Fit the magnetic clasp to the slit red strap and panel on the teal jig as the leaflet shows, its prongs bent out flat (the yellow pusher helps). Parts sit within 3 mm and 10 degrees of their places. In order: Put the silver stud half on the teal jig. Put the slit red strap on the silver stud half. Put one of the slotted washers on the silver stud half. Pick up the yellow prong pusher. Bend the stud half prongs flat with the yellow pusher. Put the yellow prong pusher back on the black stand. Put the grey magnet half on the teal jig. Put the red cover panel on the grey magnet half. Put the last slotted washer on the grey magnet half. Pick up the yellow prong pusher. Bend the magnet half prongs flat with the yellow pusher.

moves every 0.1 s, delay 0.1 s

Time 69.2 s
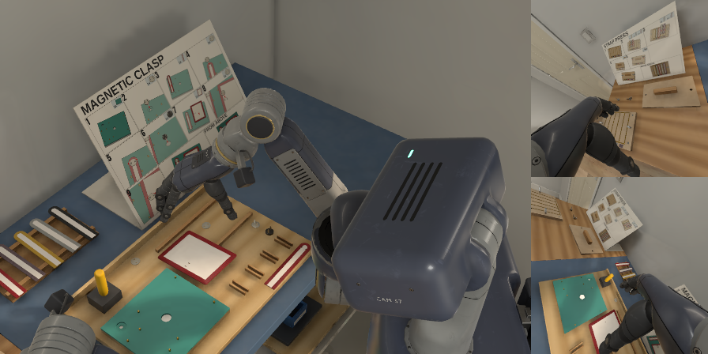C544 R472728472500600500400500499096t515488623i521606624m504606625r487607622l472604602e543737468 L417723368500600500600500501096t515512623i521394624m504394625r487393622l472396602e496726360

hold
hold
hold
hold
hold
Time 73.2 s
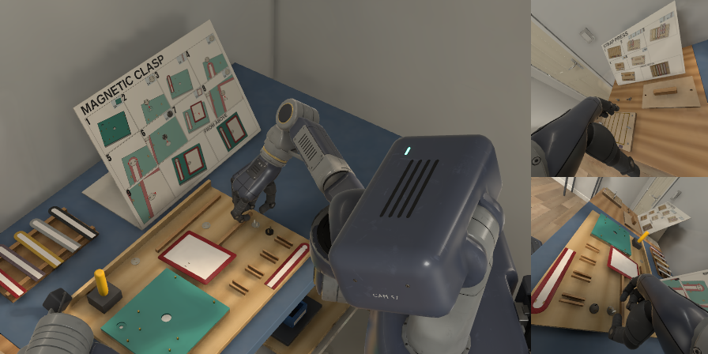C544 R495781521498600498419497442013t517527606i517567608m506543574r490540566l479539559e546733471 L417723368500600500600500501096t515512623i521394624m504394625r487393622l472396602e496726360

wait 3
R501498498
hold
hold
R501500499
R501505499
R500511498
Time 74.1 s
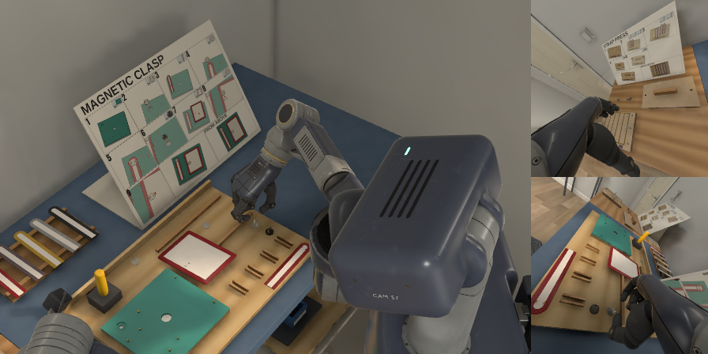C544 R495781520498600498419497442013t517527606i517567608m506543574r490540566l479539559e546733471 L417723368500600500600500501096t515512623i521394624m504394625r487393622l472396602e496726360

R500514498
R500513499
R501509499
R501505499
hold
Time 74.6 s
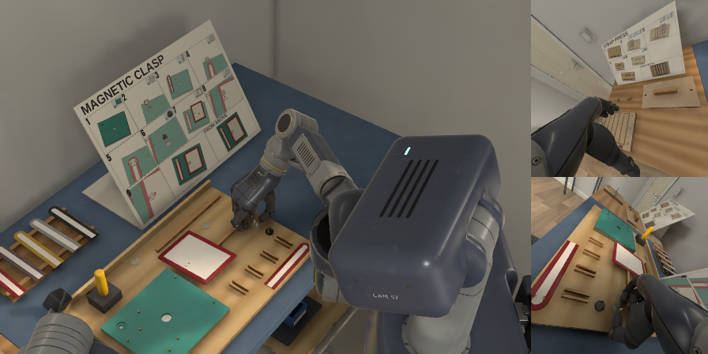C544 R495787520498600498419497442013t517527606i517567608m506543574r490540566l479539559e545734470 L417723368500600500600500501096t515512623i521394624m504394625r487393622l472396602e496726360

hold
Rt501504500i501496500
Rt501505500i501495500
hold
Rt500503500i500495500
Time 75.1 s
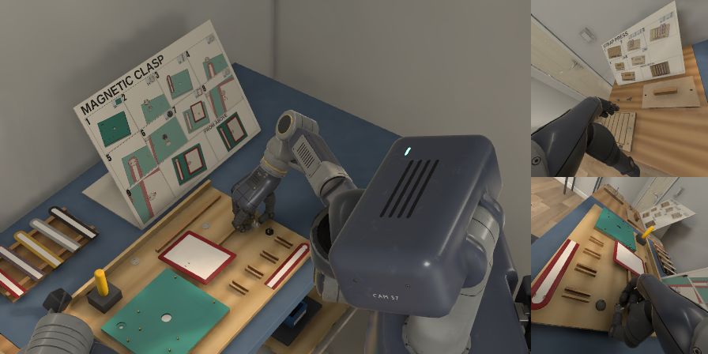C544 R495788520498600498419497442008t518530606i518563608m506543574r490540566l479539559e544734470 L417723368500600500600500501096t515512623i521394624m504394625r487393622l472396602e496726360

Ri500495500
hold
Rt500499499i500499499
Rt500502498i500497498m500500498r500500497l500500498
Rm500500497l501500497
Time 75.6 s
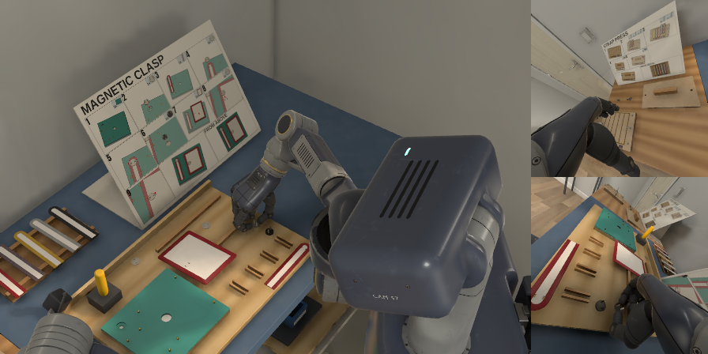C544 R495788520498600498419497442006t517531606i518560608m506543574r490540566l479539559e544734470 L417723368500600500600500501096t515512623i521394624m504394625r487393622l472396602e496726360

Rt501504499i501496499m500500497r500500497
Rm500500497r500500497l501501497
Rt500502500m500500497r500500497
Rm500500497r500500497l500500498
R501499498m500500497r500500497l500500498
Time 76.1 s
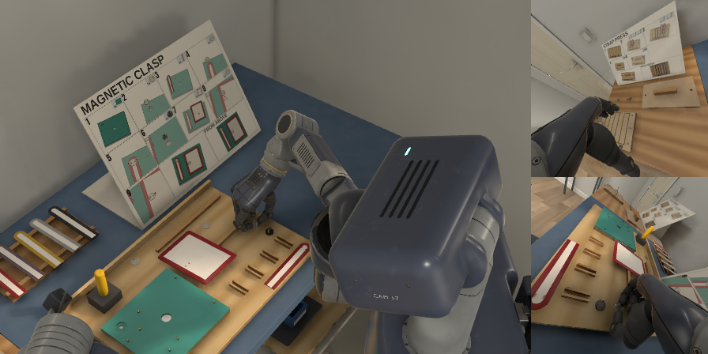C544 R495788520498600498419497442004t518533606i519560608m506543569r490540561l479540555e544734470 L417723368500600500600500501096t515512623i521394624m504394625r487393622l472396602e496726360

R501493498
R498485496500501500500m500500497r500501498l500501498
R489480486500505500500
R479482474500511500500
R468488463500516501500t500502498m500501499r499501499e500533469
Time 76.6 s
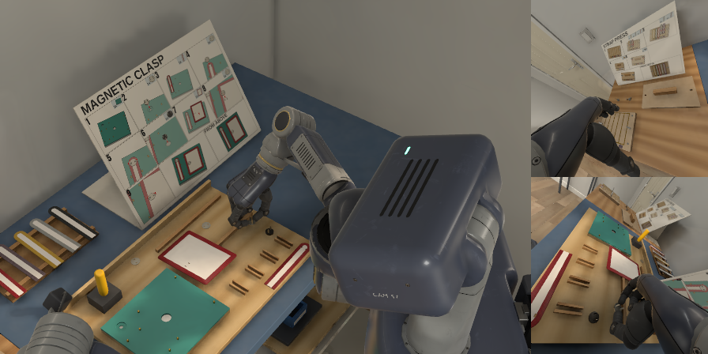C544 R491782516498600498416497446004t518532607i519560608m506544565r490541558l479541552e546736468 L417723368500600500600500501096t515512623i521394624m504394625r487393622l472396602e496726360

R460494455500520501500e484542457
R458497452500523500500e471543448
R459499452500526500500e472535446
R460499452500527500500e482526450
R459498452500526500500
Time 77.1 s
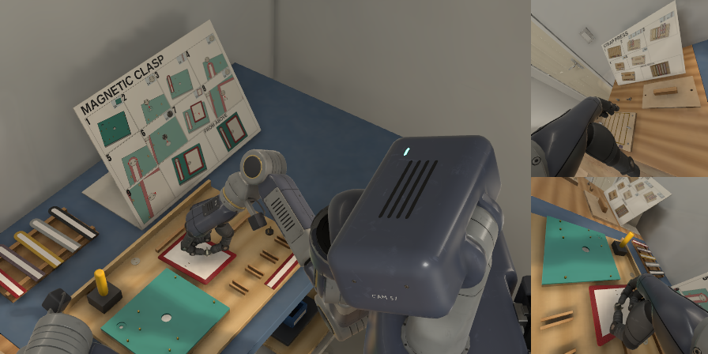C544 R467780489497600500400497491005t518533606i518560608m506544564r490542557l478541552e536759439 L416723368500600500600500501096t515512623i521394624m504394625r487393622l472396602e496726360

R458498452500526500500
R458498452500526501500
R460498453500524501500
R462498455500522500500
R467499461500518500500
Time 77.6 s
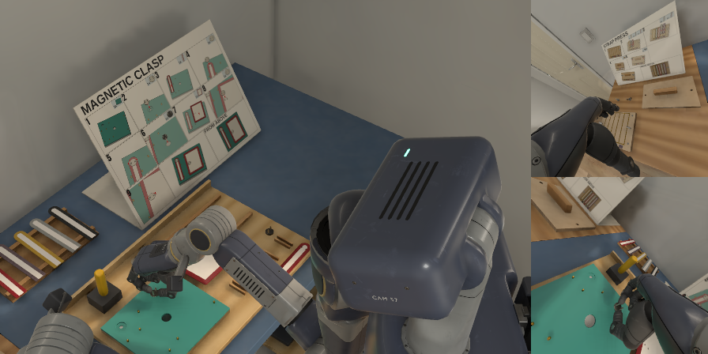C544 R446779466498600501406497533005t518533606i518560608m506544564r490542557l478541552e533763425 L417723368500600500600500501096t515512623i521394624m504394625r487393622l472396602e496726360

R473501468501514501500
R480505477500509501500
R487507485500506501500
R495507493
R500505497
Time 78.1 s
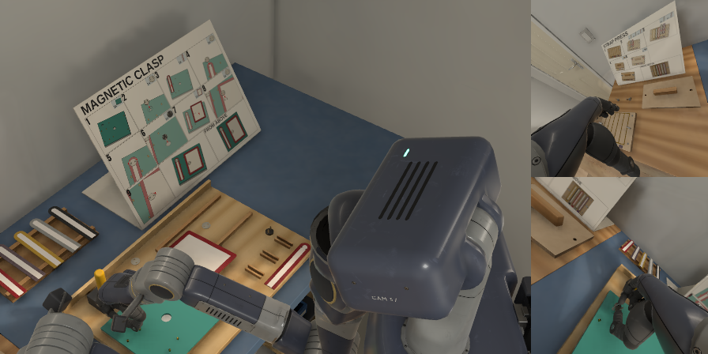C544 R434782452497600502414497551005t518533606i518560608m506544564r490542557l478541552e529763426 L417723368500600500600500501096t515512623i521394624m504394625r487393622l472396602e496726360

R501502499
hold
hold
R501500501
R501500502
R501500501
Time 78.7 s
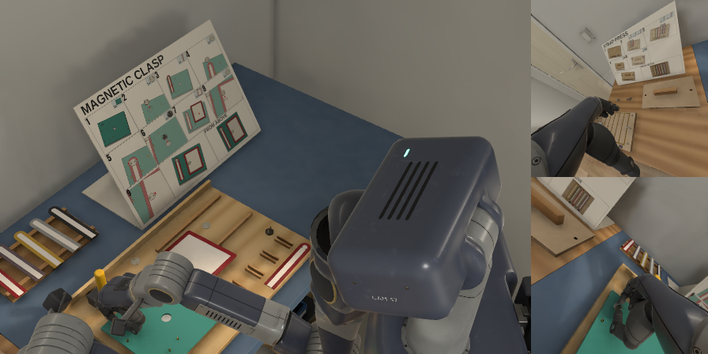C544 R434783453497600502414497551005t518533606i518560608m506544564r490542557l478541552e529763425 L417723368500600500600500501096t515512623i521394624m504394625r487393622l472396602e496726360

R501501500
R501502499
R501502499
hold
R501500499
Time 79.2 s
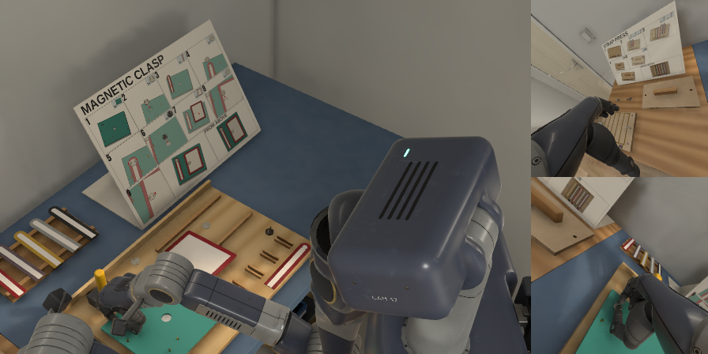C544 R434784453497600502414497551005t518533606i518560608m506544564r490542557l478541552e530763425 L417723368500600500600500501096t515512623i521394624m504394625r487393622l472396602e496726360

hold
hold
Rt500501499i500497498r500501500
Rt500501500i500499499r500501500
Rt500499500i500501500r500499500
Rt500497500i500502500r500499500
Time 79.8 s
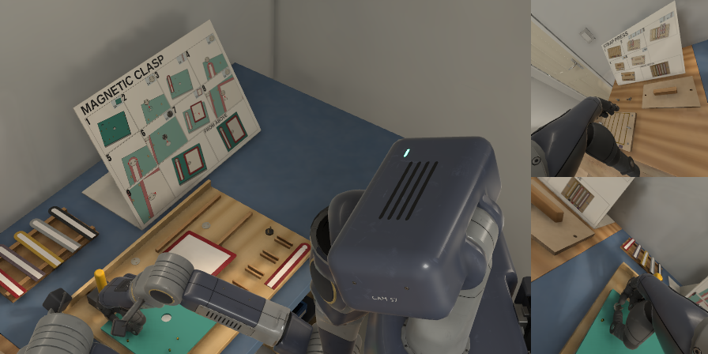C544 R434784453497600502414497551005t518533606i518560608m506544564r490542558l478541552e530763424 L417723368500600500600500501096t515512623i521394624m504394625r487393622l472396602e496726360

Rt500496500i500504500
Ri500505500m500500502r500500501l500500501
hold
Rm500499503r500500502l500500502
hold
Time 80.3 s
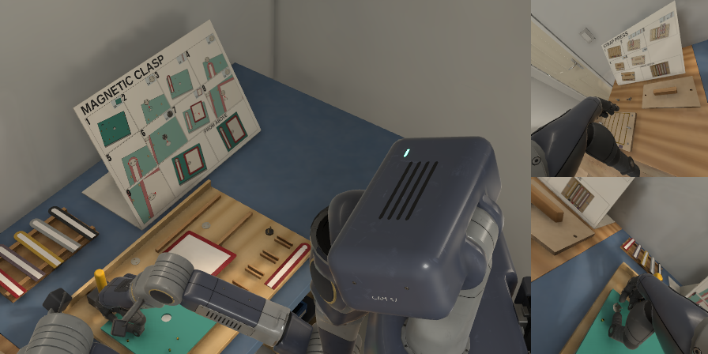C544 R434784453497600502414497551011t518529606i518565608m506544566r490541558l478541553e530763424 L417723368500600500600500501096t515512623i521394624m504394625r487393622l472396602e496726360

Rr500500502
Rl501499501
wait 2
R503492501t499497500i499503500m500500503r500500502l500500502
R508486503m500500505
R520488509499501500500m500500505r500500502l500500503
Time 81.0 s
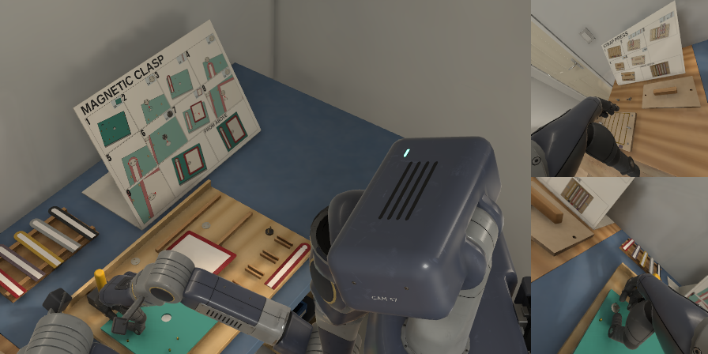C544 R435782453497600502414496551013t518527606i518567608m506543569r490541562l478540556e530763425 L417723368500600500600500501096t515512623i521394624m504394625r487393622l472396602e496726360

R533493516m500500504r500500502
R545497522498501500500r500500502
R552499526498501501500r500500502l500500501
R555501527498501501500
R555502527498502500500r500499501l501500501
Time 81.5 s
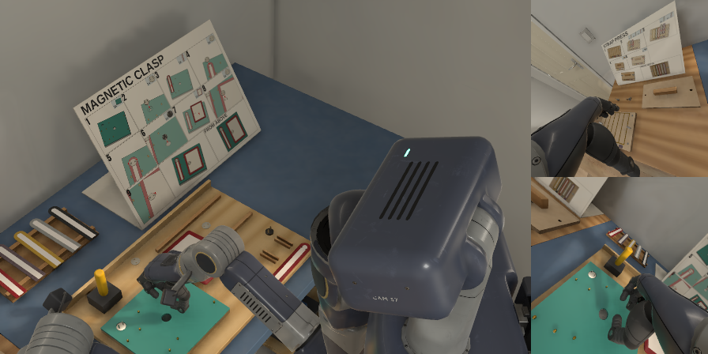C544 R460780466495600498415497553015t517526606i517569608m506543574r490541565l478540559e536764409 L417723368500600500600500501096t515512623i521394624m504394625r487393622l472396602e496726360

R555502528497502500500r500499501
R556502528497501501500
R557501528498501501500
R556501528498502500500
R553501527498502500500
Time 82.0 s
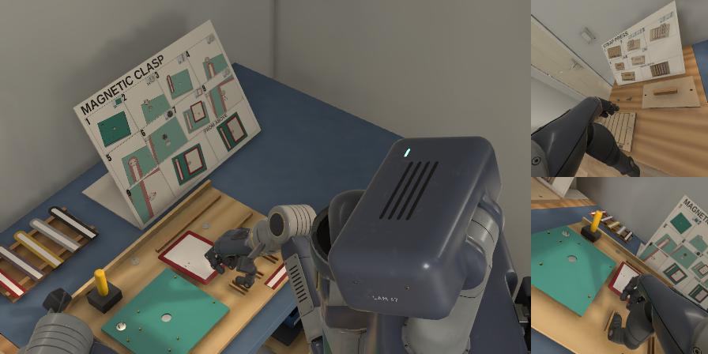C544 R487781481494600494417498556015t517526606i517569608m506543574r490540566l479540559e534764405 L417723368500600500600500501096t515512623i521394624m504394625r487393622l472396602e496726360

R550502525498501500500
R544501522498501500500e495499522
R536500518e495499521
R526501512499500500500e497499516
R520502509e498499512
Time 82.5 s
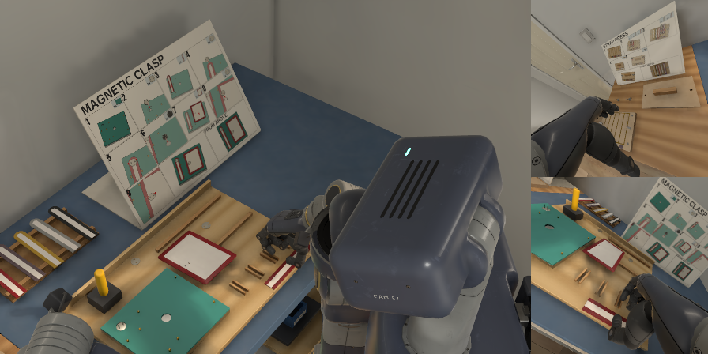C544 R510782493493599491418499558015t517526606i517569608m506543574r490540566l479540559e532764416 L417723368500600500600500501096t515512623i521394624m504394625r487393622l472396602e496726360

R511501505500500500500e498499507
R506502502
R503501500
hold
hold
hold
